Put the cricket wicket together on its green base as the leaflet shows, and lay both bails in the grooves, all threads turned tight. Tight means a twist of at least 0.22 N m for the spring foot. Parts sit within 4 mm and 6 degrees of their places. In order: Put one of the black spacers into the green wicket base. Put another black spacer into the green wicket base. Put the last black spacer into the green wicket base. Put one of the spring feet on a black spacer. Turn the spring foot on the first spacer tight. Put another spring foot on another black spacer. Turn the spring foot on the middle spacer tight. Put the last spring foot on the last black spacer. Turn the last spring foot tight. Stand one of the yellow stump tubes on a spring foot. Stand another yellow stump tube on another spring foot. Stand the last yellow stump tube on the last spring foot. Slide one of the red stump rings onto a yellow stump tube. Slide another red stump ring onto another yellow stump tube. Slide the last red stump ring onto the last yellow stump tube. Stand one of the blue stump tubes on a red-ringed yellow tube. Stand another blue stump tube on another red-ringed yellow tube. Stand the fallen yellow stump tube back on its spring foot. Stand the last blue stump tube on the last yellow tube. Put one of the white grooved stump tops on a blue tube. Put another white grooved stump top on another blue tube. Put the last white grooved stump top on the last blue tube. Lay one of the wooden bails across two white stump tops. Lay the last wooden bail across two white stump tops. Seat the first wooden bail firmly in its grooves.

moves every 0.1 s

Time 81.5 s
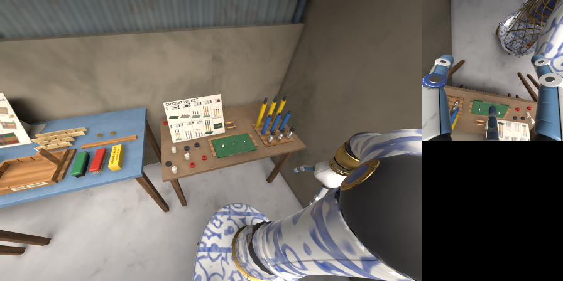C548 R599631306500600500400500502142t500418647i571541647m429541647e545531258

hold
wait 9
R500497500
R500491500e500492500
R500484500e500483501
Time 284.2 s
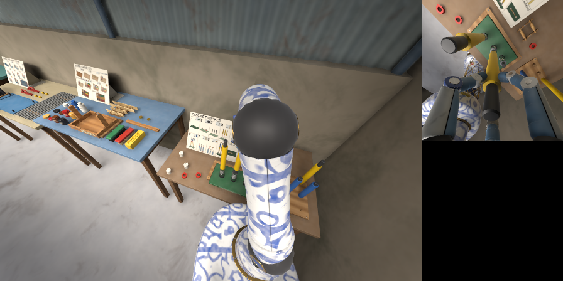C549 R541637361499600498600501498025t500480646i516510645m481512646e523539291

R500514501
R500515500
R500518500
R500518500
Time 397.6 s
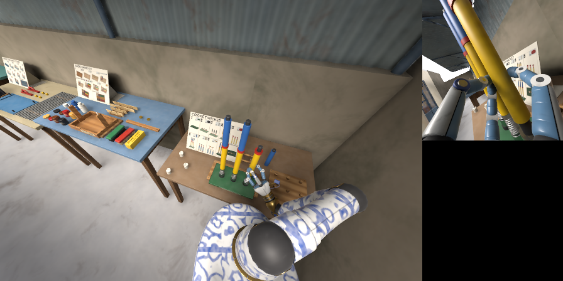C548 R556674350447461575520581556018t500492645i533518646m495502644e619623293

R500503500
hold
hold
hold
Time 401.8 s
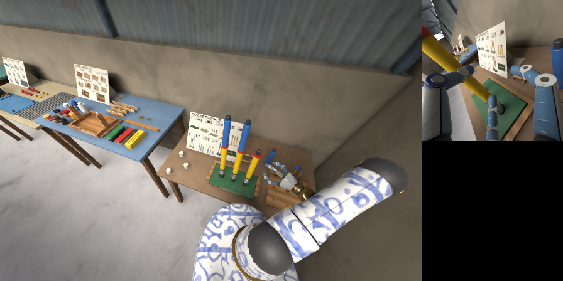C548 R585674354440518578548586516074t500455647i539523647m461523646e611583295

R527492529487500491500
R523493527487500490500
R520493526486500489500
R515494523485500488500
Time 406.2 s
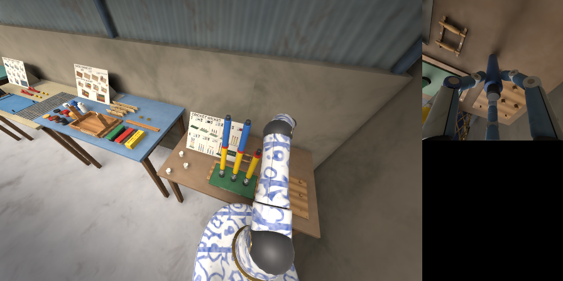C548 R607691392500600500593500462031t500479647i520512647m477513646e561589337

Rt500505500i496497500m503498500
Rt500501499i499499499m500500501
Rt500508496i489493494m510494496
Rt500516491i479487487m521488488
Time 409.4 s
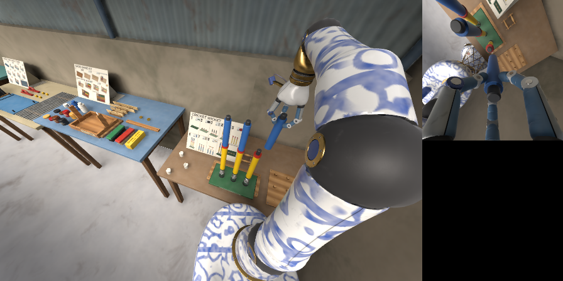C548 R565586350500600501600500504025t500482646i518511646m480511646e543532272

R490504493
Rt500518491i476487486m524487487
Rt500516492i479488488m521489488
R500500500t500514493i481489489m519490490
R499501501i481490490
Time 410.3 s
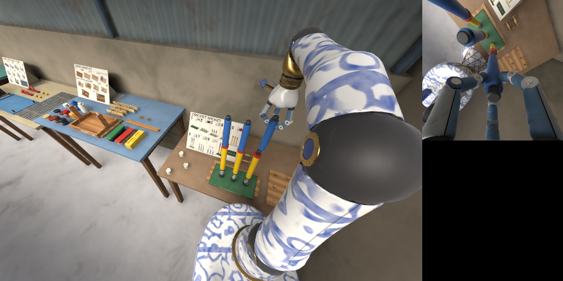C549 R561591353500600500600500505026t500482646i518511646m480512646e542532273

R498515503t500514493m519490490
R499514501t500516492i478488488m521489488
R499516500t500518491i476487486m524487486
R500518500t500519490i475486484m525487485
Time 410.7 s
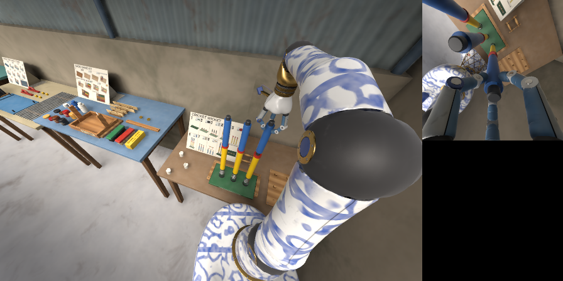C548 R560598354500600500600500505025t500482646i518511646m480512646e542532274

R500517500
R500514500i475487485
R500507500m524486486
Rt500516492i478488487m521488488
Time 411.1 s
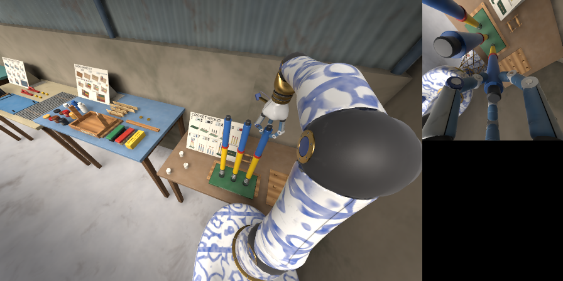C548 R560603354500600500600500505025t500482646i518511646m480512645e541533274

Rt500518491i476487485m523487486
Rt500519490i474486484m525486485
Rt500514493i480489489m519489490
Rt500505498i493496497m507496497
R501500500t500499500i501500500m499500500
Rt500499500i501501500m499501500
Rt500498500i501501500m499501500
Rt500498500i501501500m499501500
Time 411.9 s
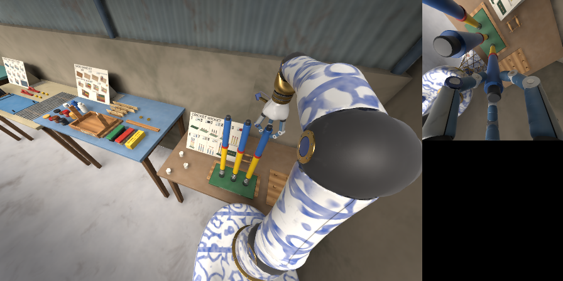C548 R560603354500600500600500505030t500480646i520512646m478513646e541533274

Rt500493500i505503500m495503500
Rt500487500i510506500m490506500
Rt500487500i510506500m490505500
Ri507504500m494503500
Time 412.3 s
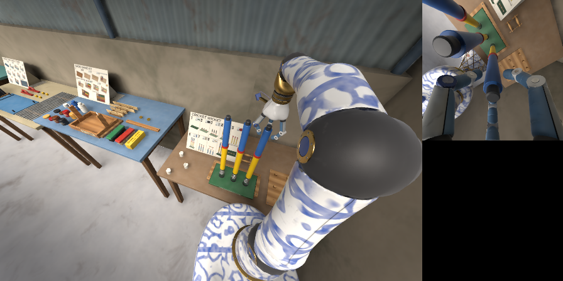C548 R560603354500600500600500505050t500468646i528516646m470517646e541533274

Rm499501500
R500498500
R500490500
R500480499
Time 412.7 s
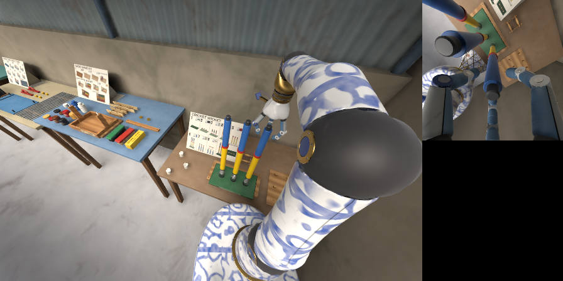C548 R560601354500600500600500505056t500465646i531518646m469518646e541532274

R500469499
R500460499
R500455500
R500455500
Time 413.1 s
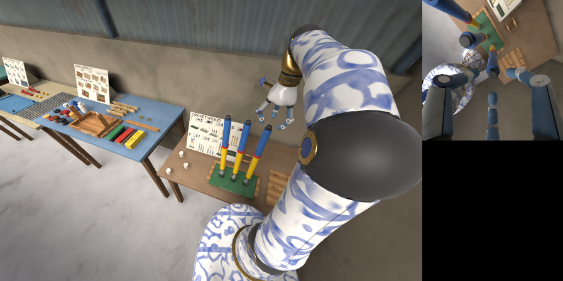C548 R560586353500600501600500505056t500465646i531518646m469518646e542532274

R500463500
R500474500
R500486500
hold
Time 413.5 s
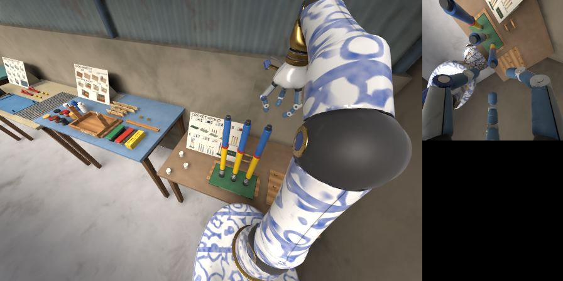C548 R560574353500600501600500505056t500465646i531518646m469518646e541533277

hold
hold
B501503500
B504512500
B509525500
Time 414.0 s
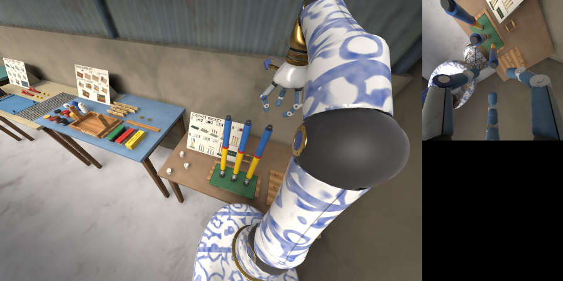C548 R560574353500600500600500505056t500465646i531518646m469518646e540533277

B513538500
B516547500
B519555500
B520557500
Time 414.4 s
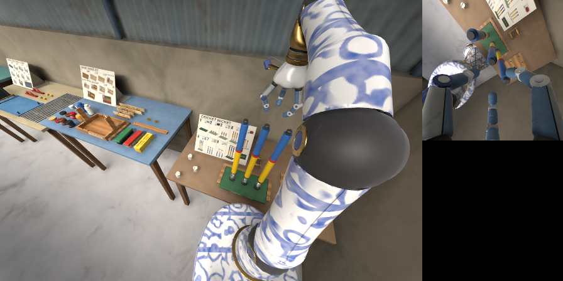C548 R560574353500600500600500505056t500465646i531518646m469518646e541533277

B519555500
B518551500
B515544500
B511533501
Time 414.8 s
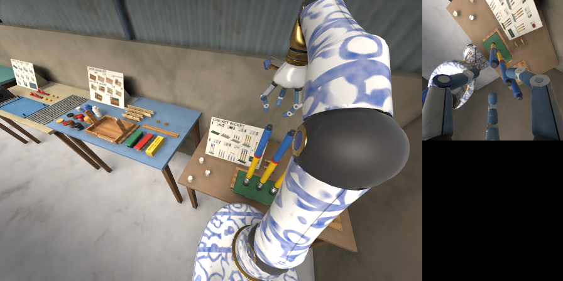C549 R560574353500600500600500505056t500465646i531518646m469518646e542533277

B507519501
hold
hold
hold
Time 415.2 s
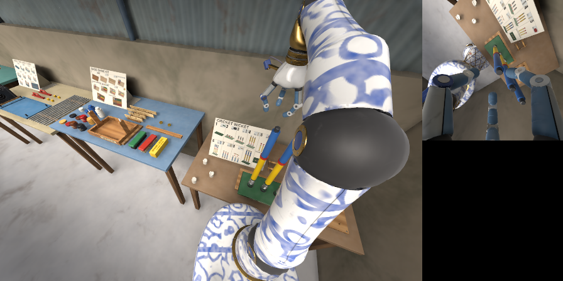C549 R560574353500600500600500505056t500465646i531518646m469518646e541533277

hold
hold
hold
hold
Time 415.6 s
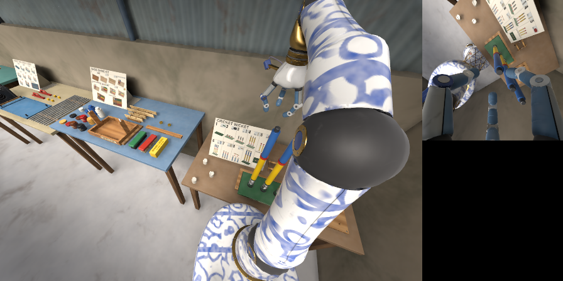C548 R560574353500600500600500505056t500465646i531518646m469518646e541533277

hold
R490509501
R480520502
R471531502
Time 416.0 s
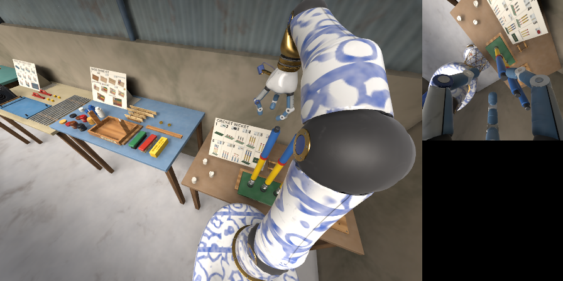C548 R554580354500600500600500505056t500465646i531518646m469518646e541533275

R467538502
R465541502
R465542503
R465543503
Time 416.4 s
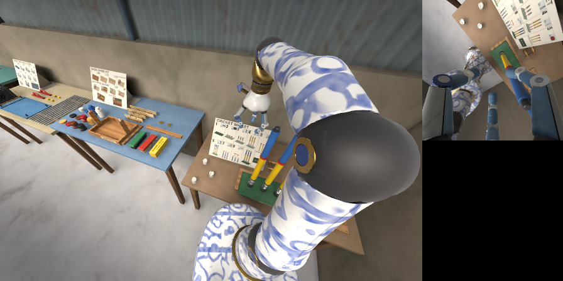C548 R540597355501600500600499505056t500465646i531518646m469518646e540532273

R466543503
R466543502
R466544502
R467544503
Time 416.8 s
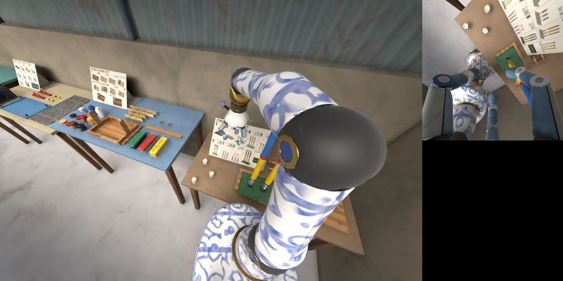C548 R525616356501600500600499505056t500465646i531518646m469518646e536533277

R467545503
R468545503
R468545502
R468545503
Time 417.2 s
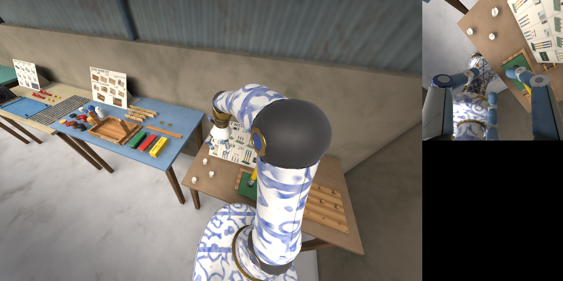C548 R512636357501600500600499505056t500465646i531518646m469518646e529536285

R469546503
R469547503
R470546502
R470547503
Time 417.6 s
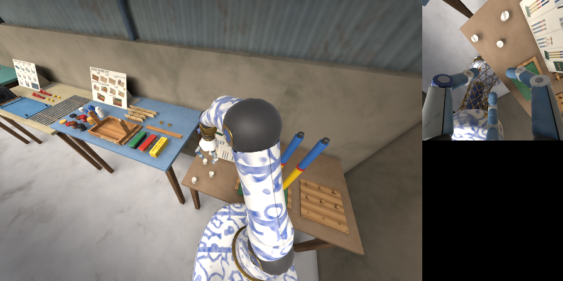C548 R499656358501600500600499505056t500465646i531518646m469518646e520542295

R471547503
R472547503
R473548503
R473548503
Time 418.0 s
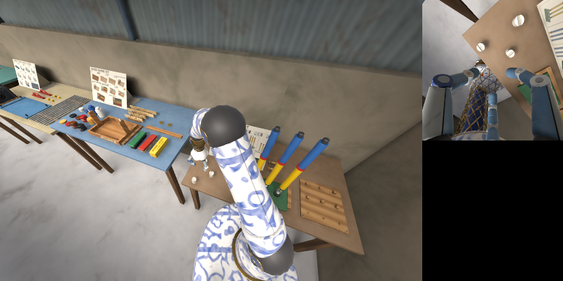C548 R487676358501600500600499506056t500465646i531518646m469518646e509552305

R474549503
R476550502
R479552502
R482552502
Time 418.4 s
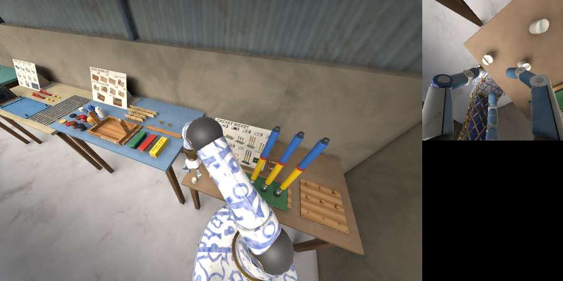C548 R477698359501600499600499505056t500465646i531518646m469518646e499567314

R486549502
R491539502
R495529501
R498515501
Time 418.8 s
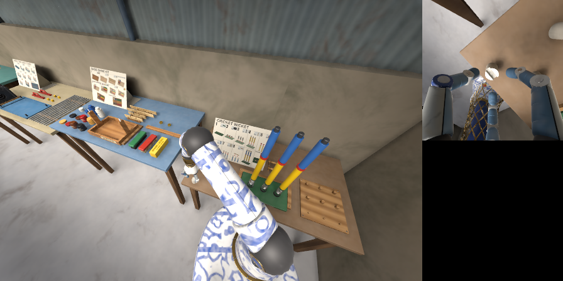C548 R474713359500600500600500505056t500465646i531518646m469518646e493580320

R500505501
hold
hold
R500508498t500502500i498499500m501499500
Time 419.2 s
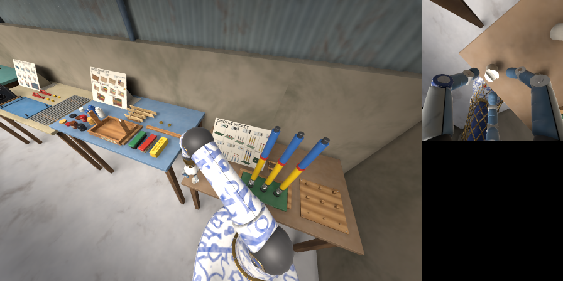C548 R473713360500600500600500505055t500465646i531518646m469518646e493581320

R501516497t500504500i496497500m503498500
R501520497
R501518498t500504500i496497500m503498500
R501515499t500504500i496498500m503498500
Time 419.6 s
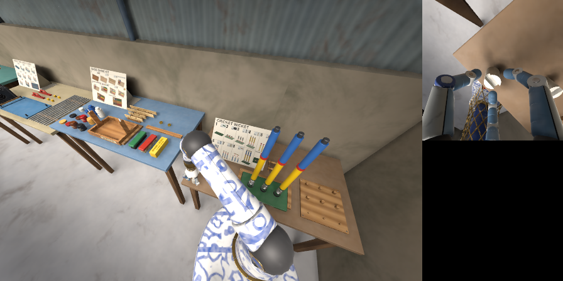C548 R474721358500600500600500505046t500469646i527515646m472516646e492587322

R500511500t500504500i496498500
R500506500t500504500i496498500m503498500
R500503499500501500500t500504500i496498500m503498500
Rt500504500i496498500
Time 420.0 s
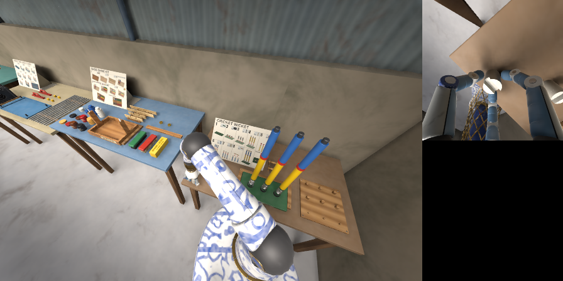C548 R474724358500600500600500505037t500475646i522513646m476514646e491589323

R500500500500500500500t500504500i496498500m503498500
Rt500504500i496498500
Rt500504501i496498500m503498501
Rt500504501i496497500m503498501
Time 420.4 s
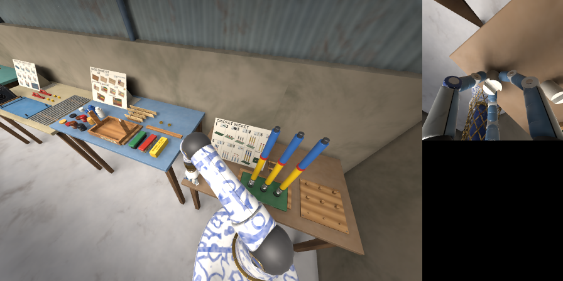C548 R474724358500600500600500505030t500479647i518511647m478513647e491590323

Rt500499500i500499500m503498500
R501499500t500508496i490494495m509495496
R501490500t500516492i480488488m519489489
R501478500t500518492i479488488m520489489
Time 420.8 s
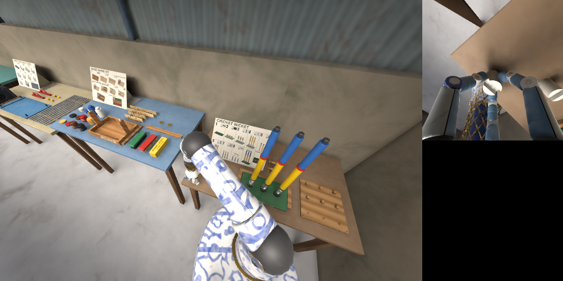C549 R474721358500600500600500505026t500480646i517509646m480512646e492588322

R503464501t500515493i481490489m518489490
R506455503m517489491
R510450506t500517492i478488487m520487489
R513448509t500519490i476487485m522486487
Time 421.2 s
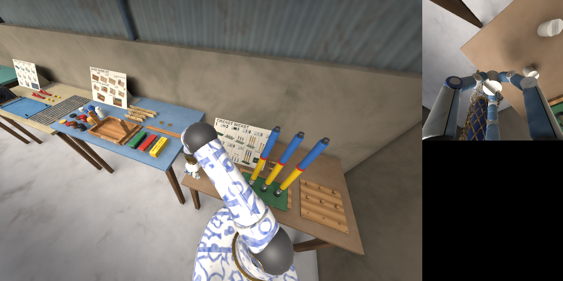C548 R477702360500600501600500505025t500481646i517510646m480512646e496574318

R518447513t500521489i474485483m525485485
R522449515
R524451517m525485484
R526453519
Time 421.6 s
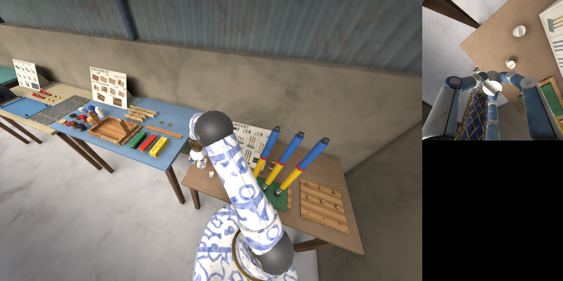C548 R486681367500600501600500505025t500481646i516510646m480512646e504561313

R529456520
R531457520499501500500
R532458520
R534459521
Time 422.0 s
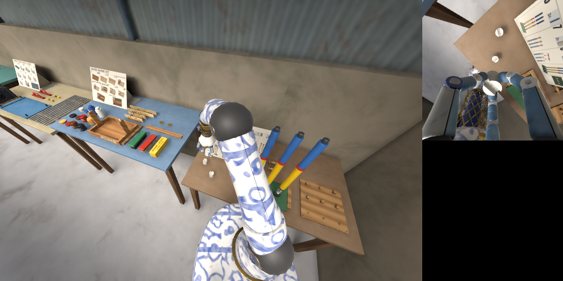C548 R499663375499600500600501504025t500481646i516509646m480512645e514554310

R535461519
R537461519
R538462518500501499500
R539462516
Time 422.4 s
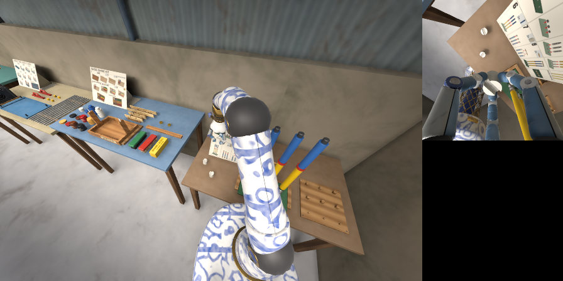C548 R515646383500600500600500504025t500481646i516509646m480512645e522550309

R539463514
R540463512
R541464510
R543464507500501500500
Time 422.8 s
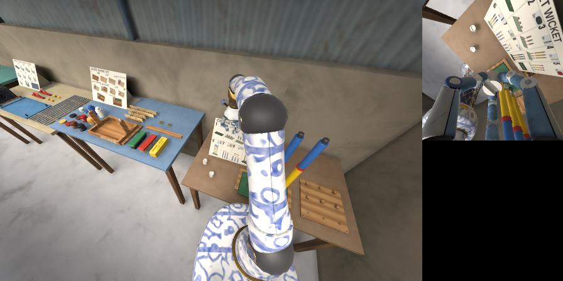C548 R532631388500600500600500503025t500481646i516509646m480512645e529548309

R543465503
R544465500
R544466497
R544467492
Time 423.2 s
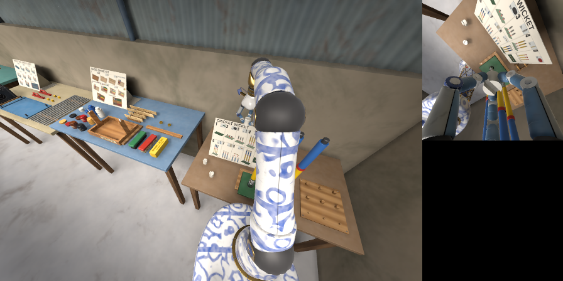C548 R550616388500600501600500503025t500481646i516509646m480512645e537546307

R543468487
R543469483
R542470479
R541471475499501500500
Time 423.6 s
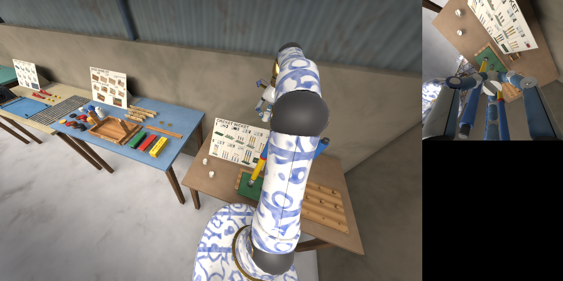C549 R569603380500600501600500502025t500481646i516509646m480512645e543543303

R539473471
R538475468
R537476465t500519490i477487486m521486487
R535477463t500520490i476487485m523485486
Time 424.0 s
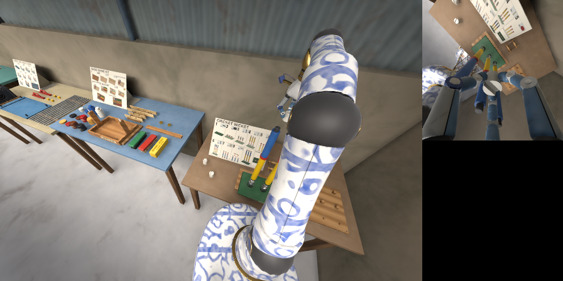C548 R585592366499600500600501502025t500481646i516510646m480512645e548539295

R534479460500501499500t500521489i474486484m524484485
R533481458
R531482457
R530484457
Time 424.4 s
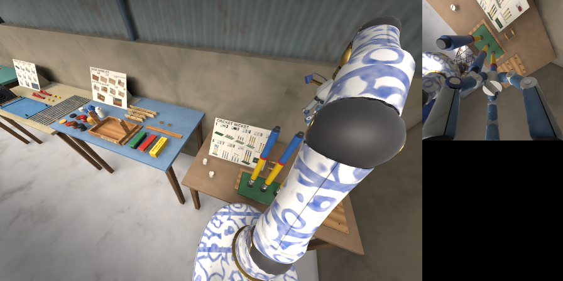C548 R599584348500600501600500501025t500481646i516510646m480511645e550535284

R529486456
R527489458
R521494466499501500500
R515499476
